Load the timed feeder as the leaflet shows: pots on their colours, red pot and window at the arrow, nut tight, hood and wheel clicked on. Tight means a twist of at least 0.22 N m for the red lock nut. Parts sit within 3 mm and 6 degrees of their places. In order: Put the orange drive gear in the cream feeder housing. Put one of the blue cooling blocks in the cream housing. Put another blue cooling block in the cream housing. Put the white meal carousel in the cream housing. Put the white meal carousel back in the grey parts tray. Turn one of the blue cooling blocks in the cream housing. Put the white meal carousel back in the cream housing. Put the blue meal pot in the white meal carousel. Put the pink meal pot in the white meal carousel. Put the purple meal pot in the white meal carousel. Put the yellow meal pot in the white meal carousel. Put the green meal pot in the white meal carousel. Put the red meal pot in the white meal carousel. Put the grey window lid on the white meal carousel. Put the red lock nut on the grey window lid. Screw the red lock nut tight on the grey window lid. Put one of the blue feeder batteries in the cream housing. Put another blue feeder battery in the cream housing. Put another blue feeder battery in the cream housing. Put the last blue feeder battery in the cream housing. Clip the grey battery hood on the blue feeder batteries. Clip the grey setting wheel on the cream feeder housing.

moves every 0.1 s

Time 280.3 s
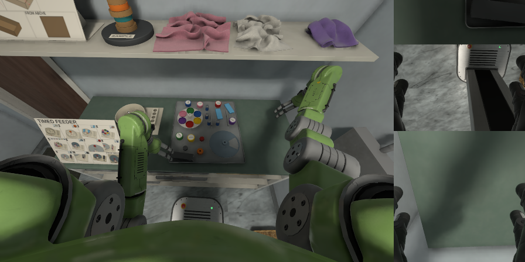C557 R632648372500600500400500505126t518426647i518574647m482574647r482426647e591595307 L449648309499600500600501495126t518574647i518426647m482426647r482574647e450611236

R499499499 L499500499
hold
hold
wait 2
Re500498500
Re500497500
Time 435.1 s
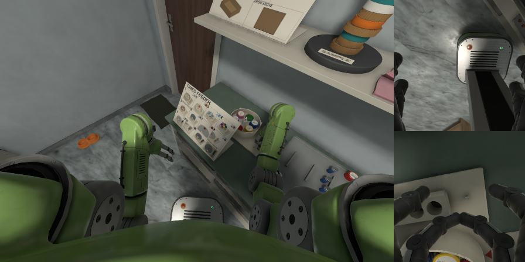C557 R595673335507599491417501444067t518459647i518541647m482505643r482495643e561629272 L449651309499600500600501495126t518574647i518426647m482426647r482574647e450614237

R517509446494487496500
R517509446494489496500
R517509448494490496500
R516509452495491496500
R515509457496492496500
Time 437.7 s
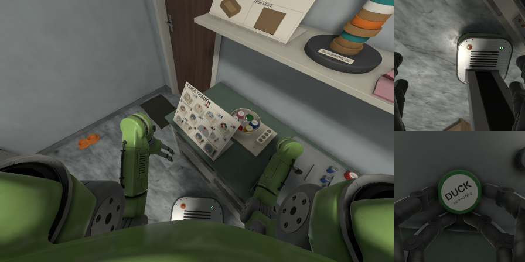C557 R609688299519597483434500425047t518469647i518532647m482513646r482487646e552637247 L449651309499600500600501495126t518574647i518426647m482426647r482574647e450614237

Rt500509500i500491500r500498501
Rt500508497i500487496m500490496r500512495
R499499500500499500500t500516494i500473491m500478489r500524488
R499493501500498500500t500523491i500464486m500471484r500530483
R498486504500497500500i500466487m500477487r500523487
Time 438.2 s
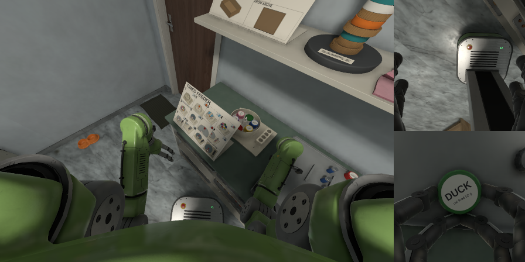C557 R609687299520597483435500424043t518471646i518530647m482506643r482495643e552637247 L449651309499600500600501495126t518574647i518426647m482426647r482574647e450614237

R496482514500492500500t501524492i500465487m500476487r500523487
R494481526500485500500
R491482538500478500500i500465486
R489484545500475500500
R488485549500474500500
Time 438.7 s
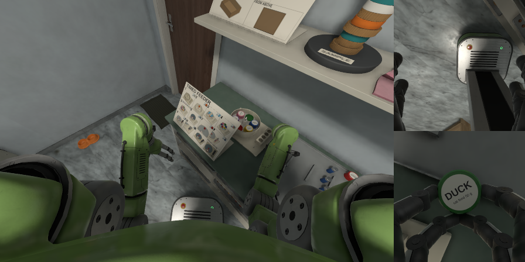C557 R605678316524596490463499407043t519471646i518530647m482505643r482495644e555634254 L449651309499600500600501495126t518574647i518426647m482426647r482574647e450614237

R488485550501474500500
R488485550501474500500
R488485550501475500500
R489484550501476500500
R489484550501476501500
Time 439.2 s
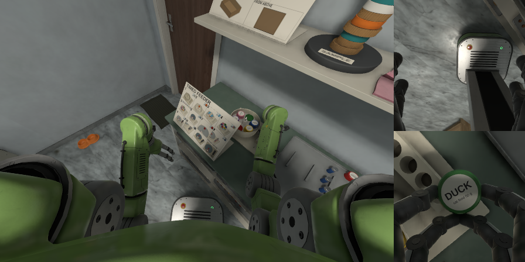C557 R599671343526596501507499400043t519471646i518530647m482505643r482495644e558629270 L449651309499600500600501495126t518574647i518426647m482426647r482574647e450614237

R489485550501477501500
R488486550501478500500
R488488550501478500500
R488488551502478500500
R489489551502479501500
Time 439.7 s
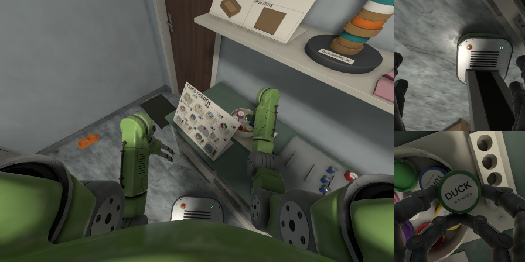C557 R592665370523597511545499411043t519471646i518530647m482505643r482495644e560621287 L449651309499600500600501495126t518574647i518426647m482426647r482574647e450614236

R489491550501480501500i501466487r500524486
R491496545501482500500i501466487
R492503538502484500500t499524492i501465487
R494510528502488500500i501465486
R496514518502493500500i502465486
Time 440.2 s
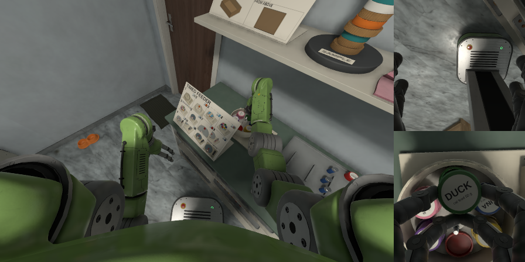C557 R588666390519597516568499426043t518471646i518530647m482505643r482495644e561611303 L449651309499600500600501495126t518574647i518426647m482426647r482574647e450614236

R498510508502497500500i502465486
Ri502465487
R501500498i502465487
Ri502465486
Ri502465486
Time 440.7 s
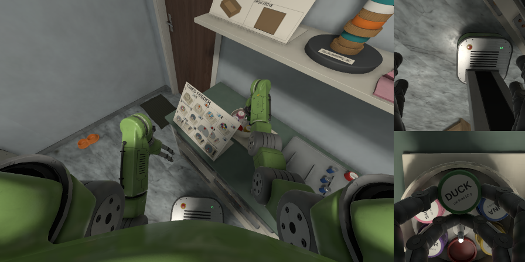C557 R588668391519597518569500427043t518471646i518530647m482505643r482495644e561611304 L449651309499600500600501495126t518574647i518426647m482426647r482574647e450614236

Ri502465486
Ri502465487
R501499499i502465487
Ri502465486
Ri502465486
Ri502465486
Ri502465487
R499503499498500502500i502465487
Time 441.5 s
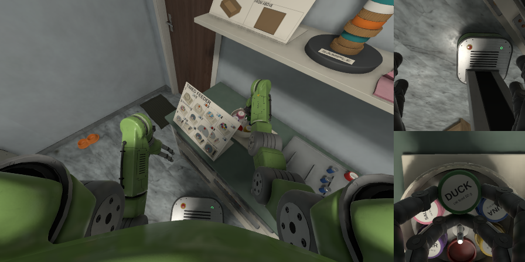C557 R588669391519597518569500427043t518471646i518530647m482505643r482495644e561611304 L449651309499600500600501495126t518574647i518426647m482426647r482574647e450614236

R500511500494499505500i502465486
R500516500492499507500i502465486
R500518500493500507500i502465486
R500515499496500505500i502465487
R500510499i501466487
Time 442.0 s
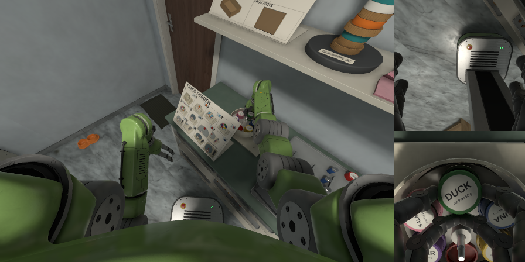C557 R588677391509599507569499428043t518471646i518530647m482505643r482495644e565602311 L449651309499600500600501495126t518574647i518426647m482426647r482574647e450614236

R500504498i501465486
R500501499i501465486
R501501500502500498500i501465487
R500502500504500496500i501465487
R498504497506500494500i501465486
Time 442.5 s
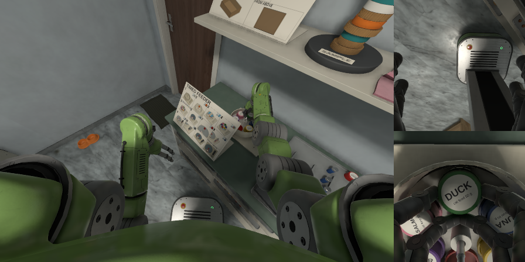C557 R588679391512599511569499428043t518471646i518530647m482505643r482495644e564604311 L449651309499600500600501495126t518574647i518426647m482426647r482574647e450614236

R497504496507500493500i501465486
R498504496506502494500i501465487
R499501497503504496500i501465487
R501501497501505499500i501466487
Ri501466487
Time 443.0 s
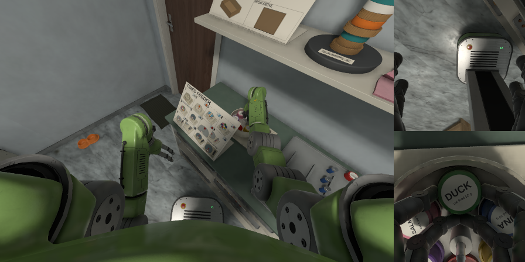C557 R588680391519597517565500424043t518471646i518530647m482505644r482495644e561612305 L450651309499600500600501495126t518574647i518426647m482426647r482574647e450614236

Ri501466487
Ri501465487
Ri501465487
Ri501465487
Rt500497500i500494499
Rt500483500i500511501
Rt500482500i500513501
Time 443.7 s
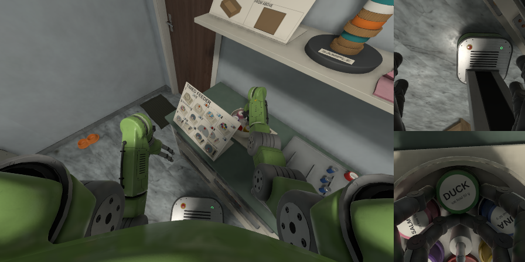C557 R588680391519597516565500424058t518461647i518534647m482505644r482495644e561612305 L450651309499600500600501495126t518574647i518426647m482426647r482574647e450614236

Rt500484499
Rt500500499i500506500
Rt500507500i500500499
Rt500509501i500498499
Ri500497498
